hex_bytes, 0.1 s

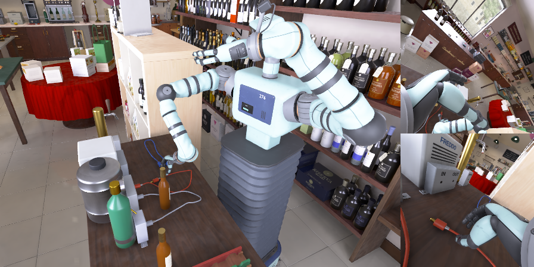R -160 776 956, -31 94 -11, -55 -9 83, 26, tips 13 20 104, 18 59 105, 3 58 105. L 32 124 682, -49 4 87, 78 -42 46, 81, tips 13 10 103, 18 -89 104, 3 -89 105. Base. Camera 822, 1 50 86, 100 -2 0

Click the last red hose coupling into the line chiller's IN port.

83280C828800800800AC9800800800800800800800800800800800800800800800000800800800800800800800800800800800800
